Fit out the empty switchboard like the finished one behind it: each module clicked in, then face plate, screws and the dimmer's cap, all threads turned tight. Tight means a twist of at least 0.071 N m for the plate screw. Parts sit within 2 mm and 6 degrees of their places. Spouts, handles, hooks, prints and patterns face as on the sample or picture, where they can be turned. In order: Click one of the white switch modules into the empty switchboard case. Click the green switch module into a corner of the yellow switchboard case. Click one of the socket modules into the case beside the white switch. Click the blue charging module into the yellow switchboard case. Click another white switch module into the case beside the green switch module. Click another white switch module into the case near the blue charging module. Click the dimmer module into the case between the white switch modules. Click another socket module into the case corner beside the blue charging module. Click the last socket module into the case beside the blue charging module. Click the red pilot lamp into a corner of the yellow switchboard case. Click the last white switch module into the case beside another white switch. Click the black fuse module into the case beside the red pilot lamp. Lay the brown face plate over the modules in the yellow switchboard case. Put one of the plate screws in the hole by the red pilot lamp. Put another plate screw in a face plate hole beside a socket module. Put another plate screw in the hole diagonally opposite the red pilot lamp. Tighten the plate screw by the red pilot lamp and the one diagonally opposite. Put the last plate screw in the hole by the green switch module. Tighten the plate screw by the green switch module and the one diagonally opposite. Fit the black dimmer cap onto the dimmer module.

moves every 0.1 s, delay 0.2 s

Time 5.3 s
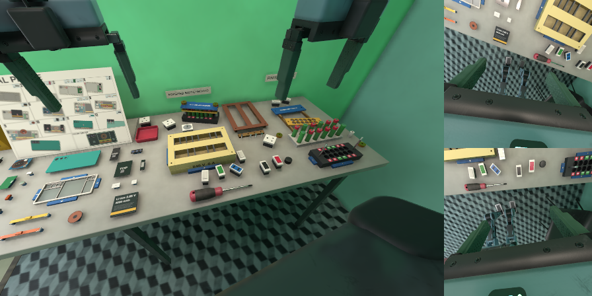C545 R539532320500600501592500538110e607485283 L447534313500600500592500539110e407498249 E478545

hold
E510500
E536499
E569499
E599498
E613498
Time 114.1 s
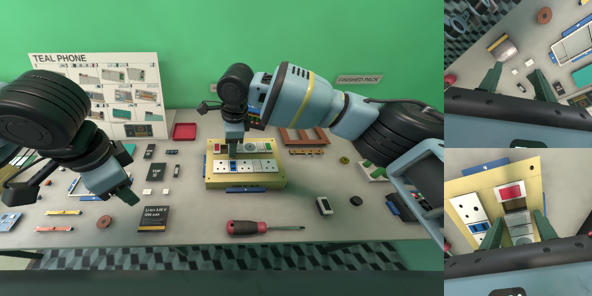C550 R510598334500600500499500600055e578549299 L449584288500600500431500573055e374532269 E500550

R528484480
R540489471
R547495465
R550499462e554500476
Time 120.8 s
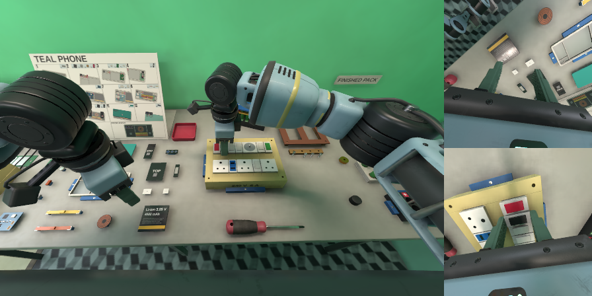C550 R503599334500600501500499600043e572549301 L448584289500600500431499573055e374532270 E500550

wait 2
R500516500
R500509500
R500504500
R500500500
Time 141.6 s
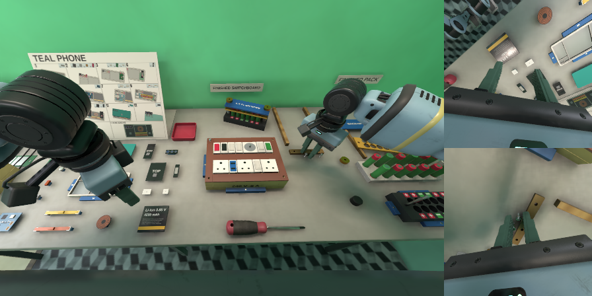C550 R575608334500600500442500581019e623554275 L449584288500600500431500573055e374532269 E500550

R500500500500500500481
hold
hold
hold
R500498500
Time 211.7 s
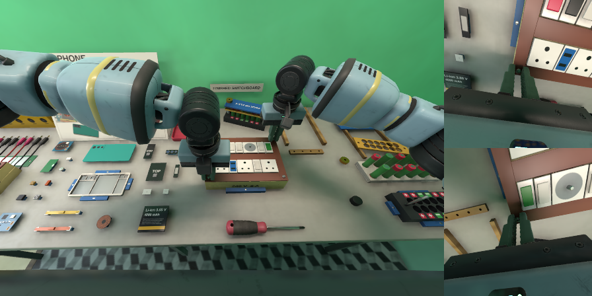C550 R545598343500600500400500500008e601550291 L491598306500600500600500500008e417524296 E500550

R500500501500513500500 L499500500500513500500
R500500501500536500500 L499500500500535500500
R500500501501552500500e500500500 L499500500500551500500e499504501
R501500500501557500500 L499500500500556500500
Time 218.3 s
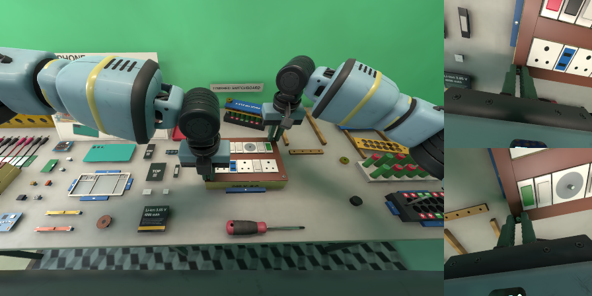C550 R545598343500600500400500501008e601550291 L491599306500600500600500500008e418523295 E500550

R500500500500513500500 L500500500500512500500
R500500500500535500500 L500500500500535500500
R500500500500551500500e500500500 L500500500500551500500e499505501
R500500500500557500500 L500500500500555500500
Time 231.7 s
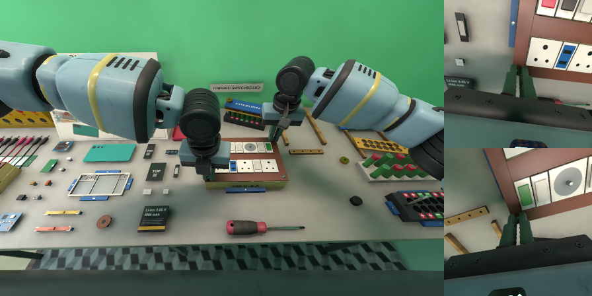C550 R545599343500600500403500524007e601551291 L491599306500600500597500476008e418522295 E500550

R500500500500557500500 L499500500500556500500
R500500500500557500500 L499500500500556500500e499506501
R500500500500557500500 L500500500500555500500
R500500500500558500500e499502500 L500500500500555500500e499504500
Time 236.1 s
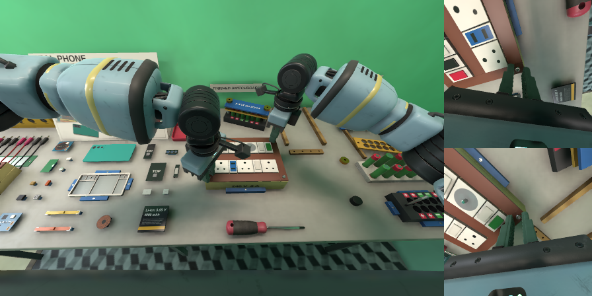C550 R545597343500600500536501593015e601553291 L491597306500600500469500405016e417525296 E500550

R500501500499444500500 L500501500500445500500e501494499
R500500500500444500500 L500500500500446500500
R500500500500444500500 L500500500500446500500
R500500500500444500500e501495500 L500500500500445500500e502493498
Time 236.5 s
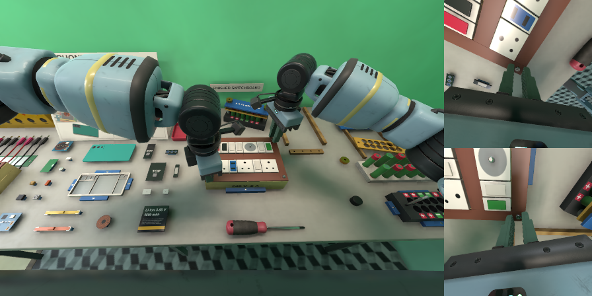C550 R545597343500600499455501589015e601552291 L491597306500600500548500412016e418523295 E500550

R500500500500444500500 L500500500500446500500
R500500500500446500500 L500500500500448500500
R500503500500458500500 L500503500500458500500e503494499
R500506500500472500500 L500506500500472500500
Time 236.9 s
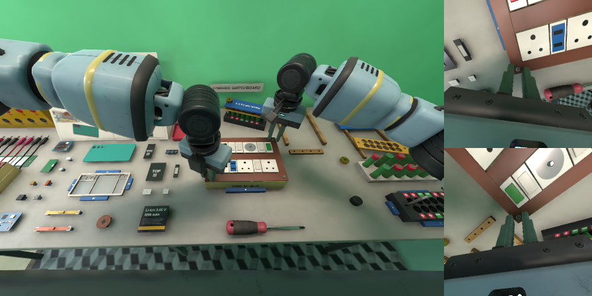C550 R545597343500600500404500527015e601550291 L491597306500600500596500473016e418520295 E500550

R501505500500485500500 L500505500500486501500
R500502500 L500502500500495500500
hold
hold
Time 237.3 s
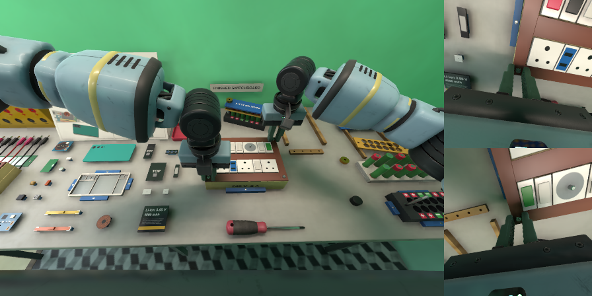C550 R546599343500600500400500500015e601551291 L491599306500600500600500500016e419519295 E500550

hold
hold
R500501500500500500485 L500500500500500500484
hold
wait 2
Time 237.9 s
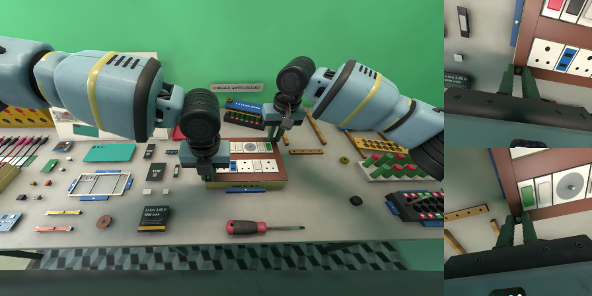C550 R545599343500600500400500500008e601551291 L491599306501600500600499500009e419519295 E500550

R501501500500513500500 L500500500500513500500
R501501500500536500500e499499501 L500500500500535500500
R501501500500552500500 L500500500500550500500
R501501500500557500500 L500500500500555500500e499505501
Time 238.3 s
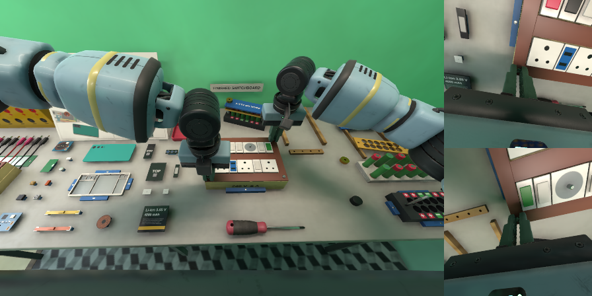C550 R545599343500600500401500515007e601551291 L491599306500600500599499485008e419521295 E500550

R501501500500558500500 L500500500500556500500
R501501500500558500500 L500500500500556500500
R501501500500558500500e499502500 L500500500500556500500e499506500
R501501500500558500500 L500500500500556500500
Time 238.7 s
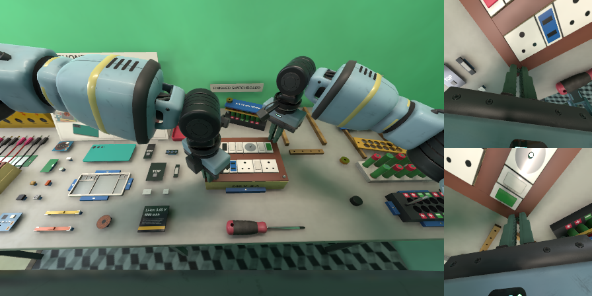C550 R545599343500600500445500584007e601553291 L491599306500600500557500418008e418524296 E500550

R501500500500558500500 L500500500499556500500
R501500500500558500500 L500500500499556500500e499504500
R501500500500558500500e500503500 L501500499500556500500
R501500500500558500500 L501500499500556500500
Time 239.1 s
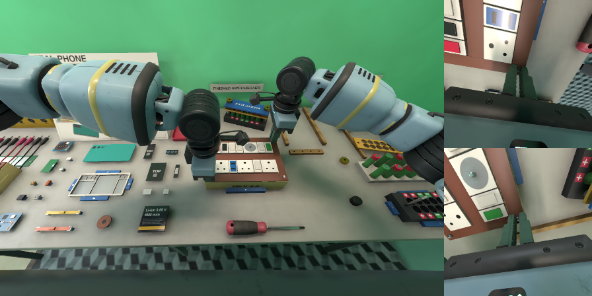C550 R545599343500600500527500596007e601555291 L491599306500600500478500403008e417526296 E500550

R501500500500558500500 L500500499499556500500
R500500499500558500500e500503499 L500500499500556500500e500505501
R500500500500558500500 L500500499500556500500
R500500500500558500500 L500500499500556500500
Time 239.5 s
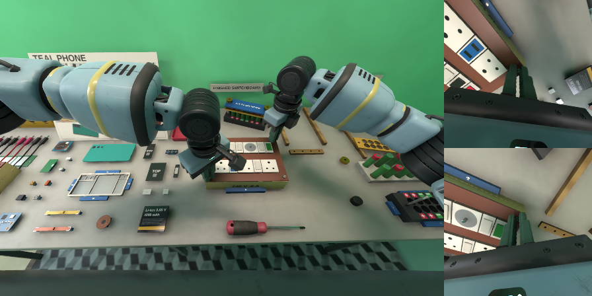C550 R545599343500600500591500542007e601556291 L491599306500600500413500451008e417528296 E500550

R500500500501558500500 L500500499500557500500e501505501
R500500500501558500500e500504499 L500500499500557500500
R500500500500558500500 L500500499500556500500
R500500501500559500500 L500500500500556500500
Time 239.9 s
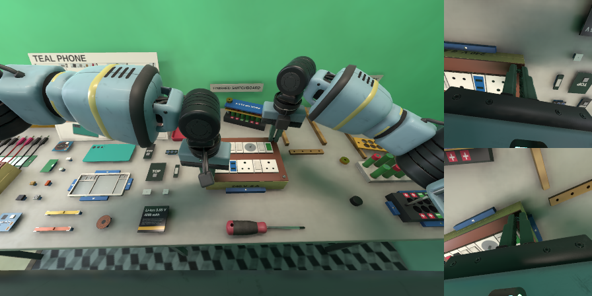C550 R545598342500600500591500460008e600557291 L491598306500600501405500531008e416529296 E500550

R500500500501551500500 L500500500500550500500e499502500
R500500500501537501500 L501500500500537500500
R500500500500524501500 L501500500500524500500
R500500500500515500500 L501500500499515500500
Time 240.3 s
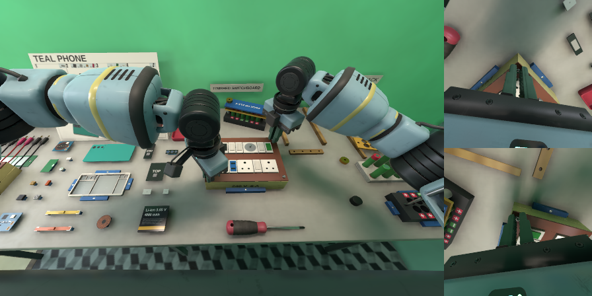C550 R546599343500600501537500407008e599561290 L491600306500600501452500588008e416531296 E500550

R500500500500509500500 L500500500499509500500
L500500500500504500500
hold
hold
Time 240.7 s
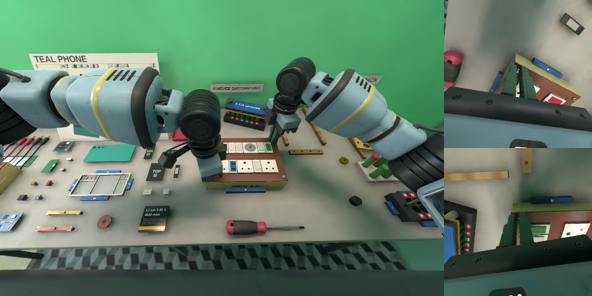C550 R546599343500600500517500401007e599561290 L491600306500600500471500596008e416532297 E500550

R500501500500500500510 L500500500500500500510
R500501500500500500509 L500500500500500500508
R500501500
L500500500
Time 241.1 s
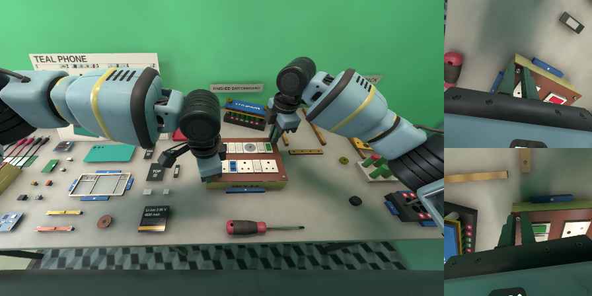C550 R546600343500600500517500401017e599561291 L491600306500600500471500596017e416532297 E500550

R500498501500495500500 L500498500500495500500
R500495500500485500500e502493502 L500495500500486500500
R500494500500472500500e503491502 L500494500500471500500e500493499
R500497500500458500500e502493501 L500497500500455500500e501492499
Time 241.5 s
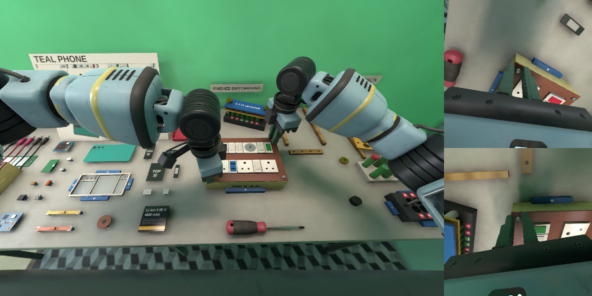C550 R545598343500600500526500404016e599560291 L491598306500600500462500593016e416531296 E500550

R500499500500450500500 L500499500500446500500
R500501500500447500500 L500500500500443500500
R500500500500447500500 L500500500500442501500e502495500
R500499500500447500500 L500500500500442501500
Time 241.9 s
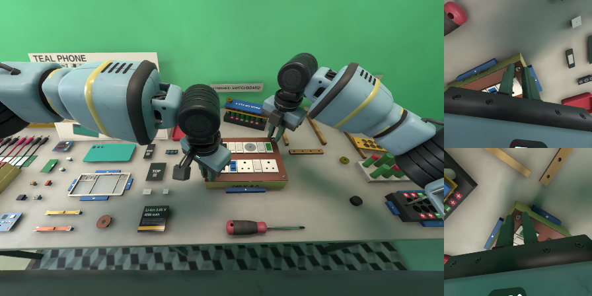C550 R545597343499600500582501443016e600557291 L491597306500600500409500542016e416529296 E500550

R500500500500447500500 L500500500501442500500e501493499
R500501500500446500500e501494501 L500501500500442500500
R500500500500447500500 L500500500500442500500
R500499500500447500500 L500500500500442500500
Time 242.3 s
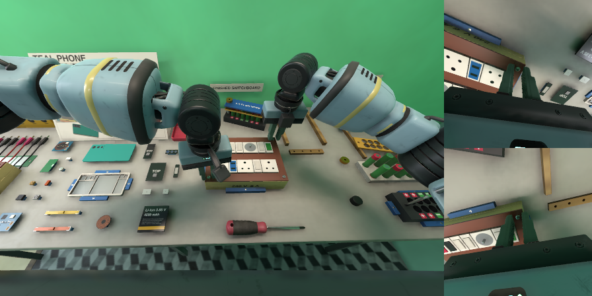C550 R545597343499600500598501519016e601555291 L491597306500600500409500458016e417526296 E500550

R500501499500447499500 L500500500500442500500e502493499
R500500500500446500500 L500500500500442500500
R500500500500446500500 L500500500500442501500
R500501500500447500500e501494501 L500500500500442500500e503493499
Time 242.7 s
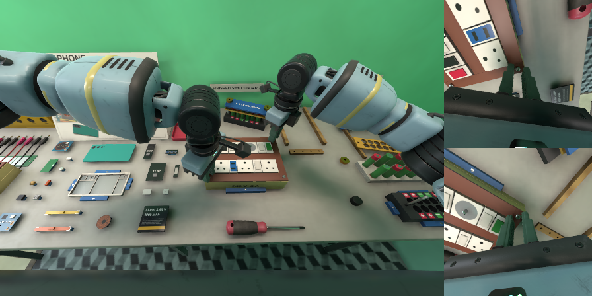C550 R545597343499600500555501584016e601554291 L491597306500600500474500404016e417524296 E500550

R500502500500454500500 L500501500500449500500
R501504500500466500500 L500505500500463500500
R500505500500479500500 L500506500500478500500
R500503500500491500500
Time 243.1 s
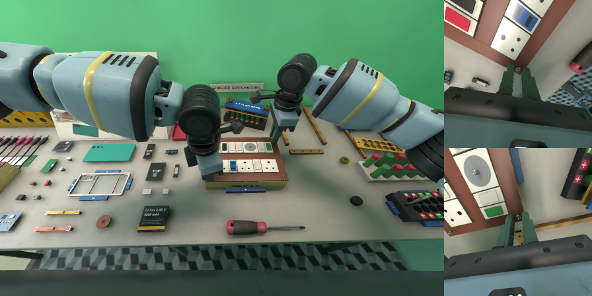C550 R545598343500600500491500600016e601552291 L491598306500600500544500410016e418522295 E500550

R500501500
L500500500500500500500
hold
hold
R500500500500500500484 L500500500500500500484
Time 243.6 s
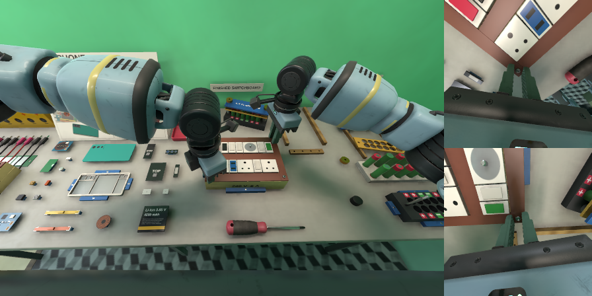C550 R545599343500600500483500599016e601553291 L491599306500600500551500414016e418523295 E500550

hold
hold
hold
R500500500500511500500 L500500500500513500500e501499500
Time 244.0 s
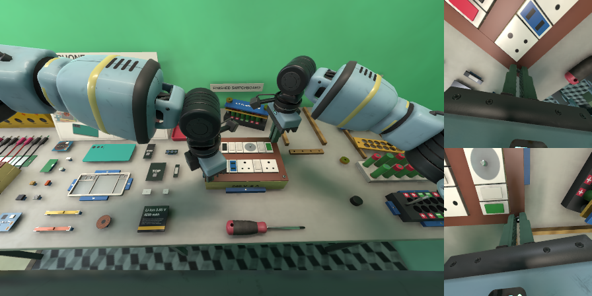C550 R545599343500600500483500599007e601553291 L491599306500600500552500414007e418522295 E500550

R500500500500531500500 L500500500500535500500
R500500500500545500500 L500501500500550500500e498506501
R500500500500550500500 L500501500500555500500
R500500500500551500500 L500501500500555500500e500506501
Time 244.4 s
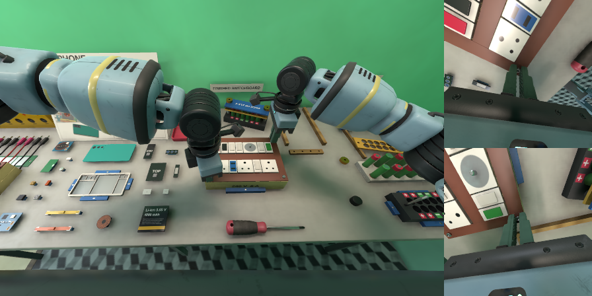C550 R545599343500600500522500598008e601554291 L491599306500600500511500401007e418524296 E500550

R500500500500551500500e500501500 L500501500499555500500
R500500500500550500500 L500501500499556500500
R500500500500550500500 L500501500500556500500e497505500
R500500500500545500500 L500501500500555500500
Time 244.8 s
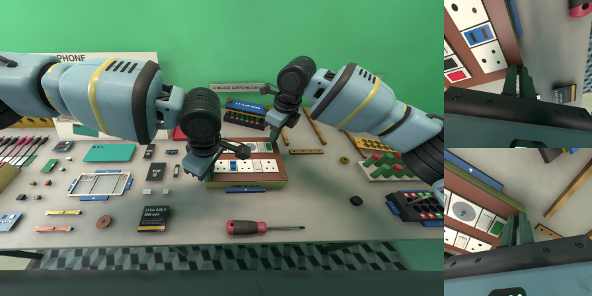C550 R545599343500600500582500557008e601555291 L491599306500600500434499424008e417526296 E500550

R500500500500535500500 L500501500500556500500e499505501
R500500501500524500500 L500501499499556500500
R500500501500515500500 L500501499499556500500e499502501
R500500501501509500500 L500501500500555500500
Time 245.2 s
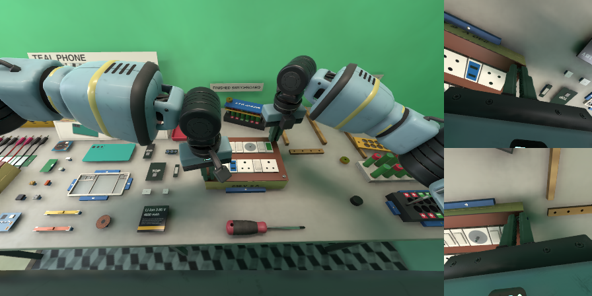C550 R545599343500600500600500507007e600557291 L491599306500600500400500497007e417528296 E500550

L500501500500555500500
L500501500500549500500e498503500
L500501500500536500500
L500501500500524500500
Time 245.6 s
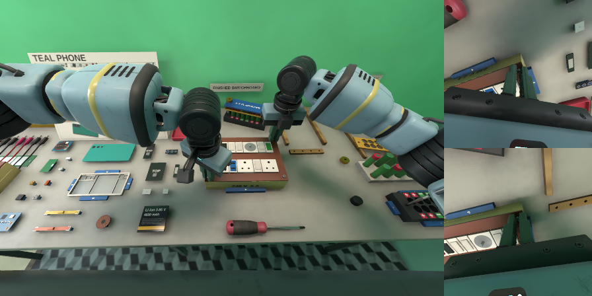C550 R545599343500600500600500499007e600557291 L491599306500600500427500568008e416530296 E500550

L500501500499516500500
L500501500499509500500
hold
hold
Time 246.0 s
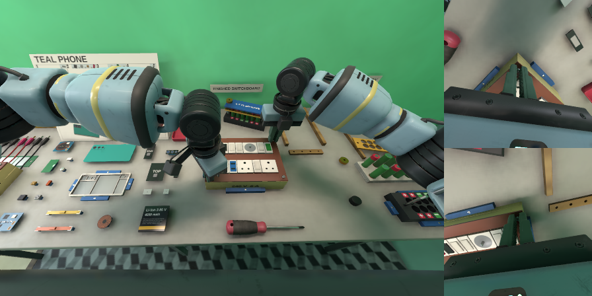C550 R545600343500600500600500499007e600557291 L491599306500600500447500585007e416531297 E500550

R500500500500521500500
R500500500500543500500
R500500500500551500500
R500500501500552500500e500503500
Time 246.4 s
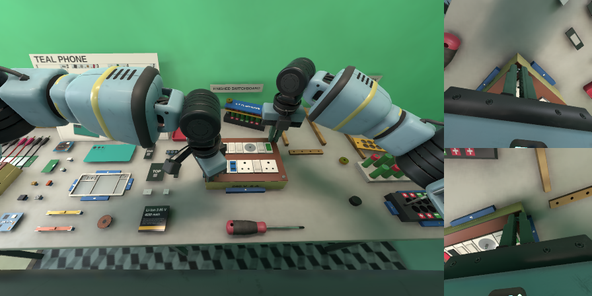C550 R545600343500600500595500470008e600558291 L491599306500600500447500585007e416531297 E500550

R500500500500552501500
R500500500501550501500
R500500500500540500500
R500500500500529500500
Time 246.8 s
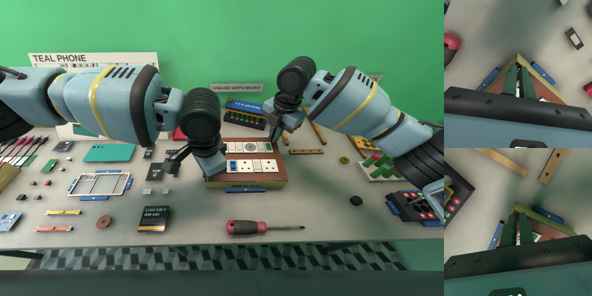C550 R546599343500600501548501412008e600560290 L491599306500600500447500585007e416531296 E500550

R500500500500519500500
R500500500500512500500
R500500500500506500500
hold
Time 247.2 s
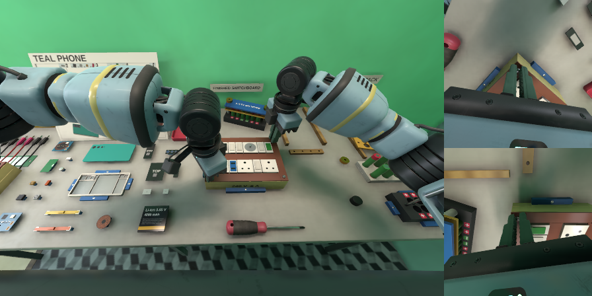C550 R545599343500600500519500402007e599561290 L491599306500600500447500585007e416531296 E500550

hold
R500500500500500500510
R500500500500500500509
hold
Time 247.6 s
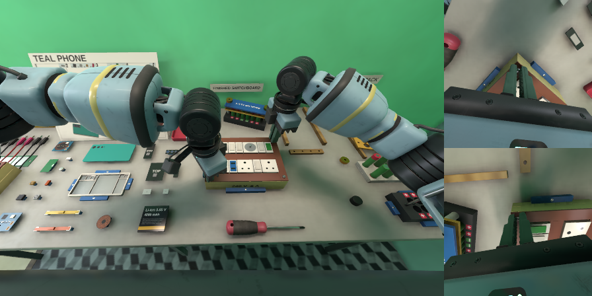C550 R545599343500600500517500401008e599561290 L491599306500600500447500585007e416531296 E500550

hold
R500500501500498500500
R500497500500490500500e501494501
R500494500500480500500
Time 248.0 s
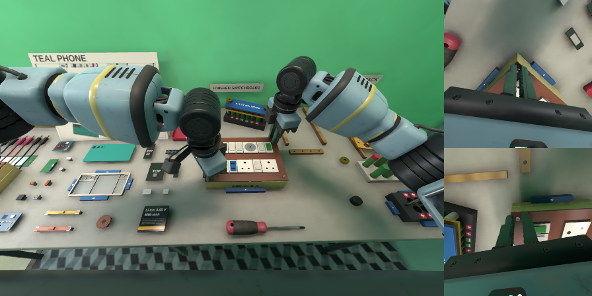C550 R546599343500600500518500402016e599561291 L491599306500600500447500585007e416531296 E500550

R500495500500465500500
R500499500500453500500
R500500500500448500500
R500500500500447500500e502493501
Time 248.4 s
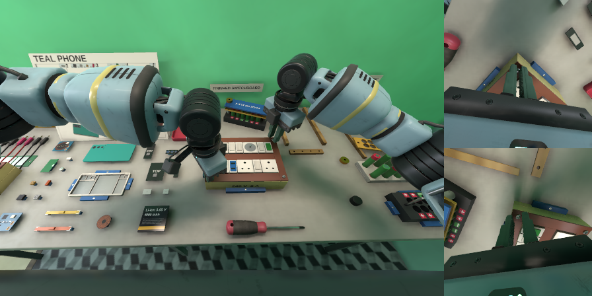C550 R545597343500600501562501421016e600559291 L491599306500600500447500585007e416531297 E500550

R500500500500446500500
R500500500500446499500
R500500500500447499500
R500500500499447500500e500495501
